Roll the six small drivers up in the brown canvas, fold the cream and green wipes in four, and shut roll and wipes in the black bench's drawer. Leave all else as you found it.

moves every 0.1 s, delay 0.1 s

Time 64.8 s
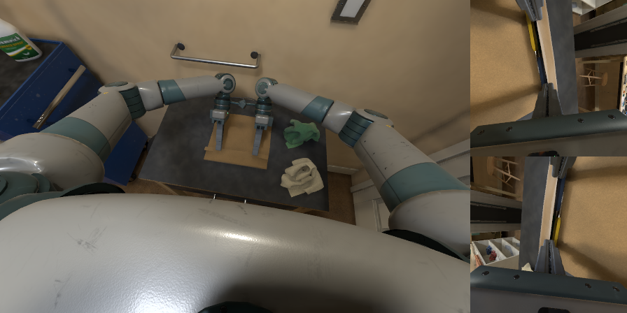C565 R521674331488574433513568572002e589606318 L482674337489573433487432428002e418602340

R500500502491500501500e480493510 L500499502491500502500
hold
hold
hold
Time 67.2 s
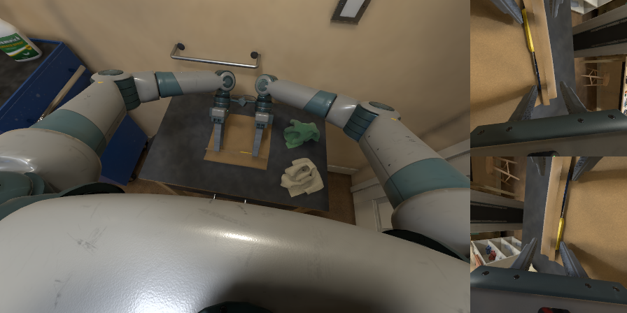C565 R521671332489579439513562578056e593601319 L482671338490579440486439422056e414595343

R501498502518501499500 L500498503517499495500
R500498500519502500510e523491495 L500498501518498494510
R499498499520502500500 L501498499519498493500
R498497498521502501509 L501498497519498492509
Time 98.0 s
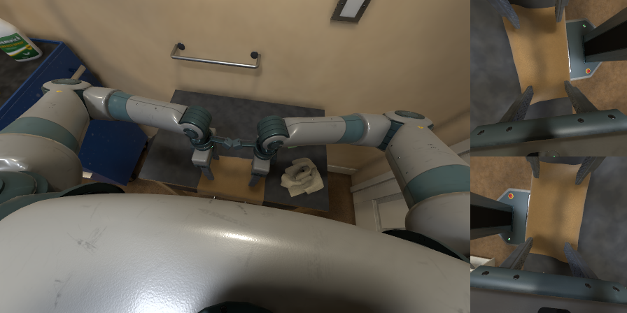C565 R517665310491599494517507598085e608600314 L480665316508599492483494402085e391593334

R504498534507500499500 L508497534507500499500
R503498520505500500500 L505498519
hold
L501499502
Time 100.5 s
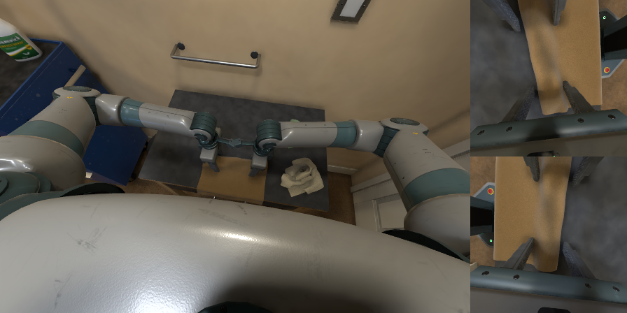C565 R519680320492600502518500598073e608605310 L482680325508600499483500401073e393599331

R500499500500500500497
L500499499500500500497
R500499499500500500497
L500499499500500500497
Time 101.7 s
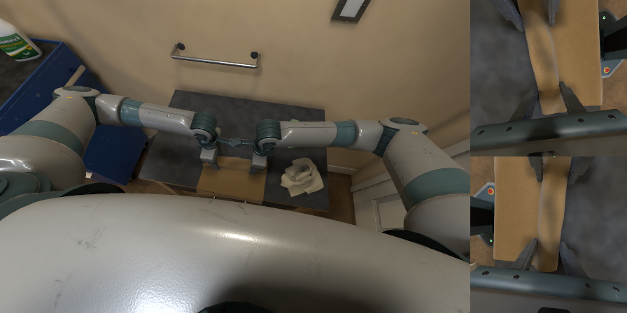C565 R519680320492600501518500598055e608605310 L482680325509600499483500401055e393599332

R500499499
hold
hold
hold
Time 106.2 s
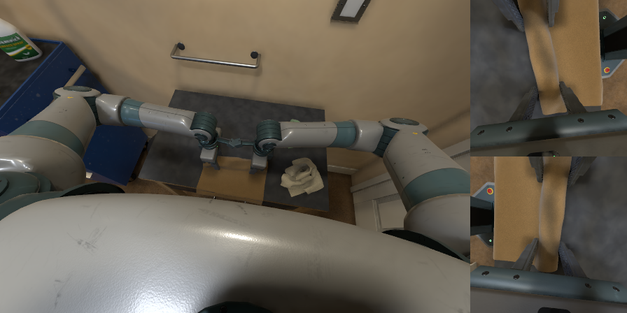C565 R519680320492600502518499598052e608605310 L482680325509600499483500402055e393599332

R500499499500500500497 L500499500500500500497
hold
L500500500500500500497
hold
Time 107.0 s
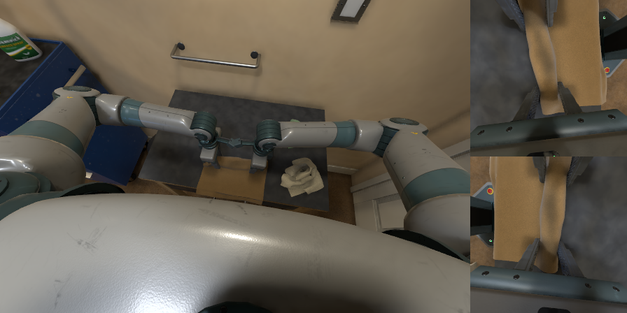C565 R519680320492600502518500598046e608605310 L482680325509600499483500402046e393599332

hold
hold
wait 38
R500499500500500500497 L500499499500500500497
hold
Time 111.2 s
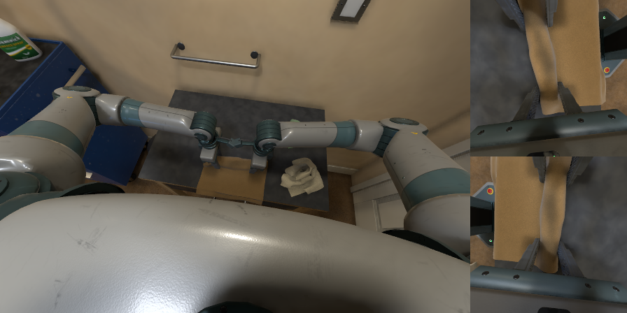C565 R519680320492600502518500598046e608605310 L482680325509600499483500402044e393599331

R500499500500500500497 L500499499500500500497
hold
R501500499500500500497 L501499499501500500497
hold
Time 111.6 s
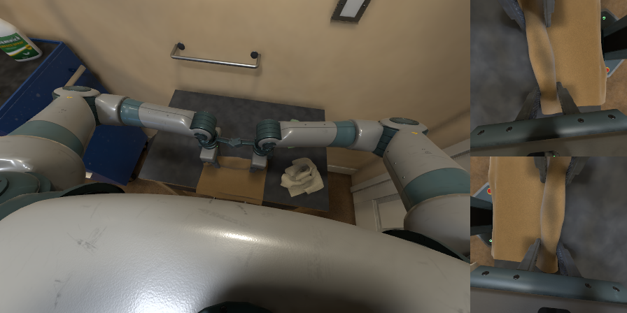C565 R518680320492600502518500598037e608605310 L482680325509600499483500402037e392599331

hold
R500499499 L500500499500500500500
R500499499
R500499499500500500497 L500499499500500500497
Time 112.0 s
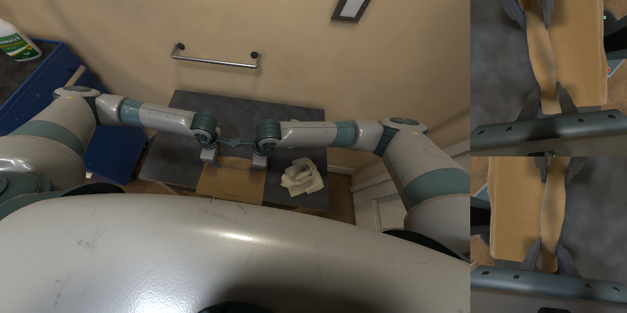C565 R519680320492600502518500598037e608605310 L482680325509600499483501402037e393599332

hold
R500499499500500500497 L500499500500500500497
hold
R500500499
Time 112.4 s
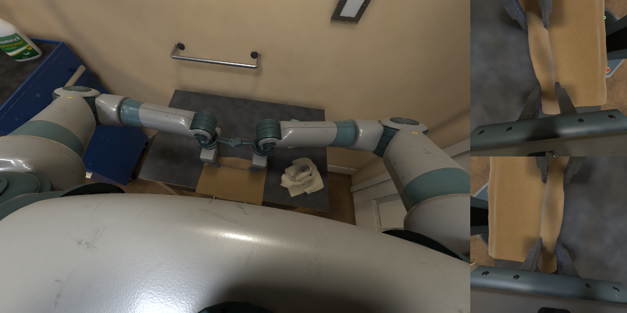C565 R519680320492600502518500598034e608605310 L482680325509600499483501402034e393599331

hold
hold
hold
hold
hold
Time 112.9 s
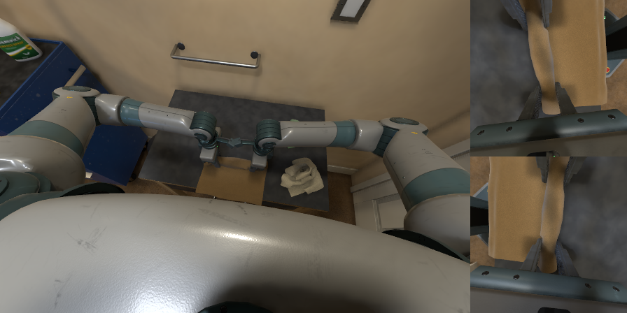C565 R519680320492600501518500598034e608605310 L482680325509600499482500402034e392599332

hold
L501500500
hold
hold
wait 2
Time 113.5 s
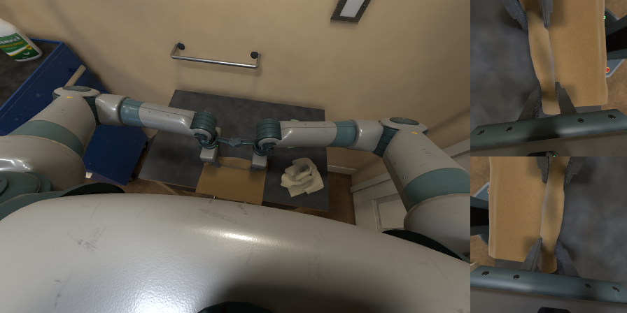C565 R519680320492600502518500598034e608605310 L482680325509600499482500402034e393599332

R500499500
hold
hold
hold
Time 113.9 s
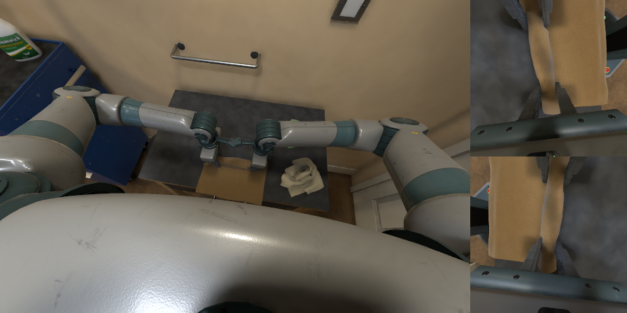C565 R519680320492600501518500598033e608605310 L482680325509600499482500402034e393599332

R500500499
hold
hold
hold
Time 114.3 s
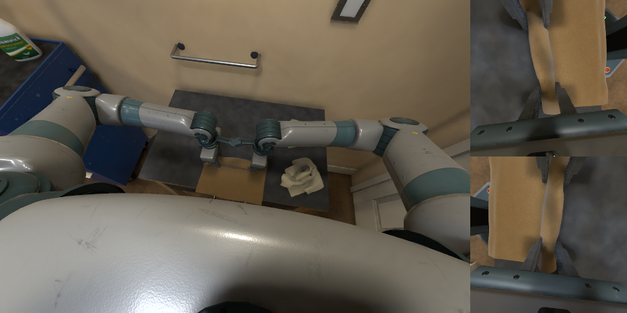C565 R519680320492600501518500598033e608605310 L482680325509600499482500402034e393599332

R500500499500499500496 L500499499500500500496
R500499500 L500498500
R501495501 L501494501
R501490502501500500496 L501490503501500500496
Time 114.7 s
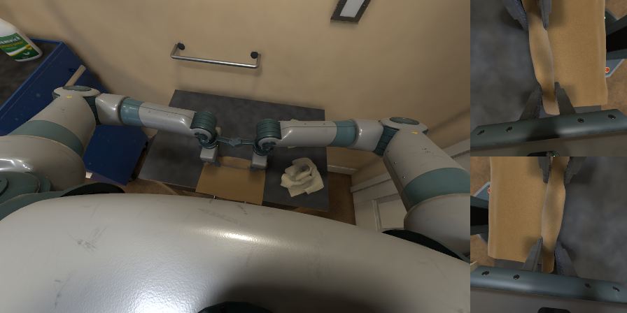C565 R519680320492600501517500599032e608605310 L482680325509600499482500402031e393599332

R501486504501500500496 L501487503
R500484504 L501486503500500500496
R501484504500500500496 L501485503
R501485504 L501485503500500500496
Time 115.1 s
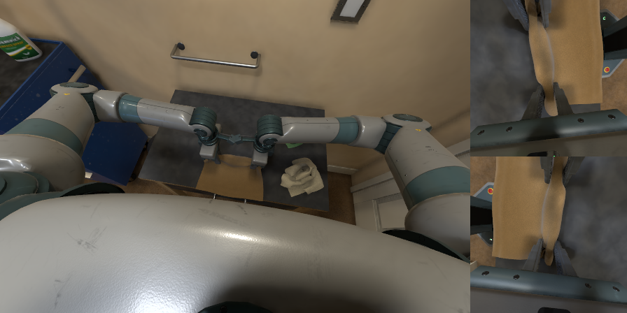C565 R519675322492600502517499599027e608602312 L482675327509600499482500402025e393596333

R501489502500500500496 L500489502
L500494501500500500496
R500497500500500500496 L500497500
L500498500500500500496
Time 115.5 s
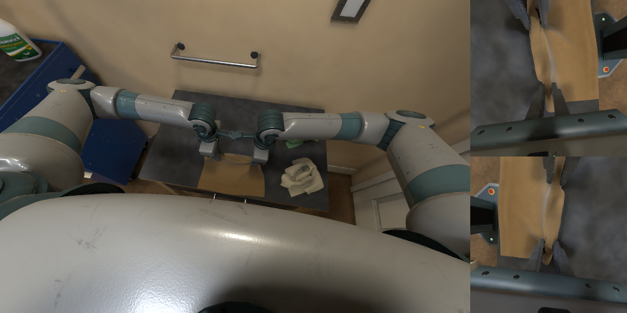C565 R519672322492600502517500599021e608601313 L482673328509600499482500402017e392595334

R500499500500500500496 L500499499
L500499499500500500497
hold
L501499499500500500497
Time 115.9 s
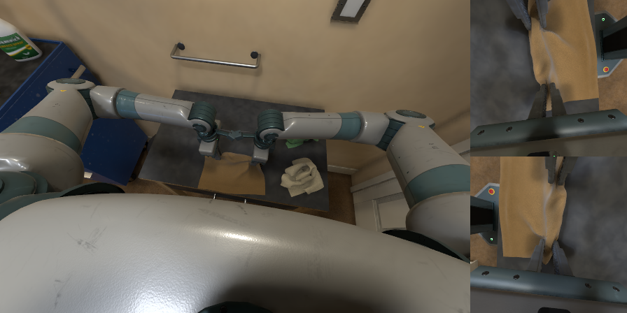C565 R519672323492600502517500599020e608601313 L482672328509600499482500402011e392595334

R501499499500501501496
L501500499500500500497
hold
R500499499
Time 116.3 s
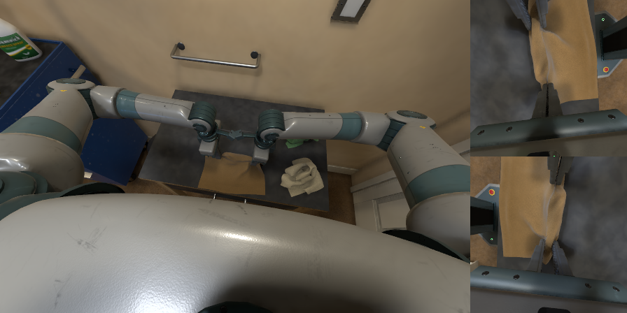C565 R519672323492600501517500598020e609601312 L482672328509600499482500402002e392595334

L500499499
hold
L500499499500500500506
R499499499
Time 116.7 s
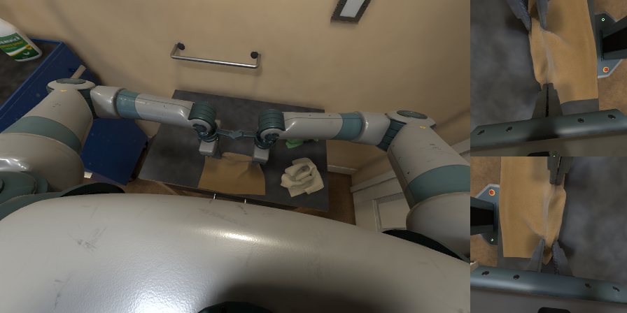C565 R519672323492600501518500598020e609601312 L482672328509600499482500402002e392595334

hold
hold
hold
hold
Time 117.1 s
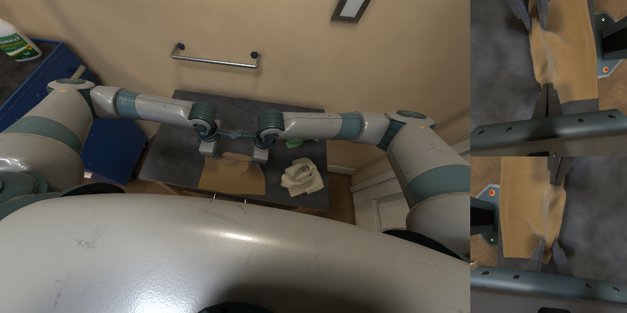C565 R519672323492600501518500598020e608601312 L482672328509600499482500402002e392595334

hold
hold
hold
hold
hold
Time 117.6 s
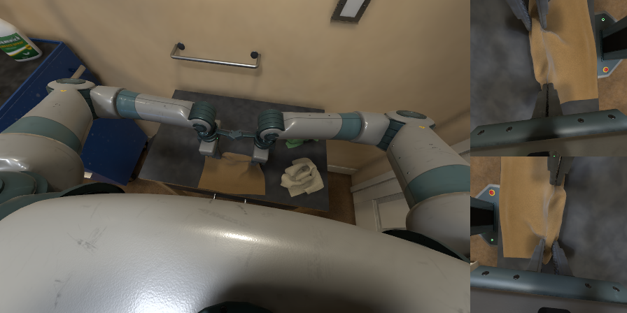C565 R519672323492600501518500598020e608601312 L482672328509600499482500402002e392595334

hold
hold
hold
hold
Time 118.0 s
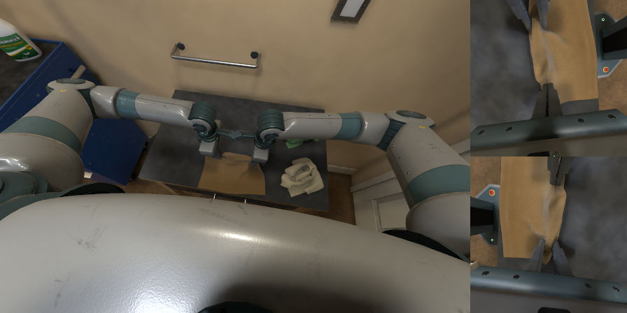C565 R519672323492600501518500598020e608601312 L482672328509600499482500402002e392595334

hold
hold
hold
hold
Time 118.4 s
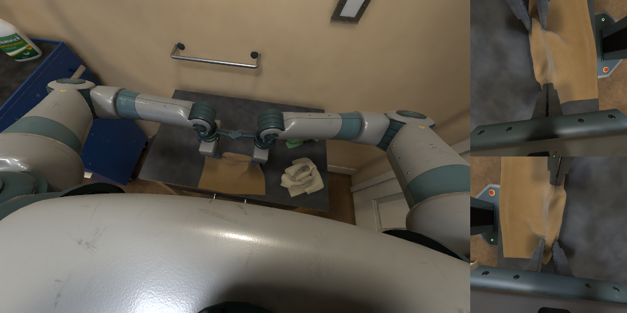C565 R519672323492600501518500598020e608601312 L482672328509600499482500402002e392595334

hold
hold
hold
hold
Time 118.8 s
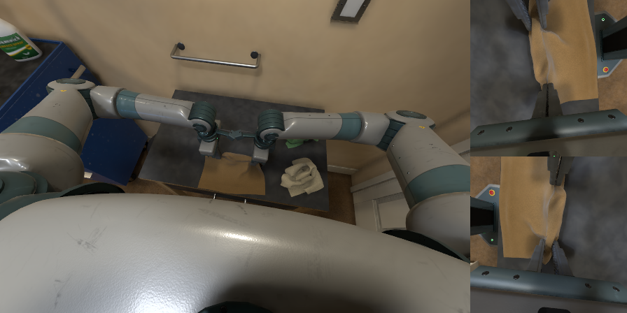C565 R519672323492600501518500598020e608601312 L482672328509600499482500402002e392595334

hold
hold
R500504499 L500500497
R500508498e499501500 L500501495
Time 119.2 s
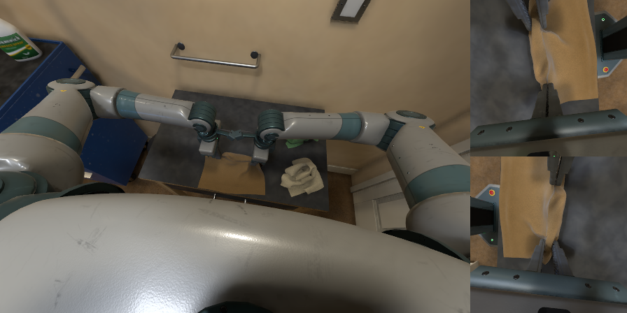C565 R519673323492600501518500598020e608601312 L482673328509600499482500402002e392595334

R500512498 L499501494
R500512498 L499501493
R500513497 L499502493
R500513497 L499502493500500500525
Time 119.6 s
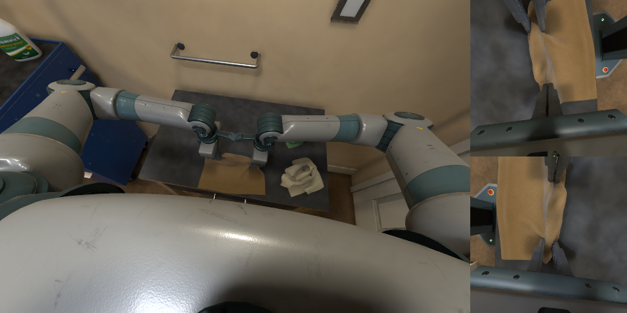C565 R519676322491600502518500598019e608602312 L482673326509600499482500402002e392596333

L500500495
R501510497500500500496 L501497498500500500534
L502495500
L503494501500499501526
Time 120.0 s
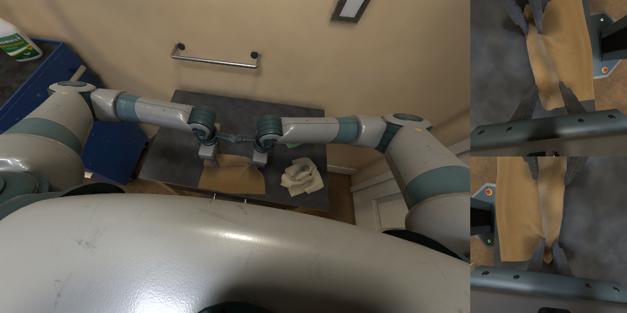C565 R519677323492600505518496598019e608603312 L482673325509600499483501402053e392596333

L502494500
L502494500
L502496500500500500500
R501510497
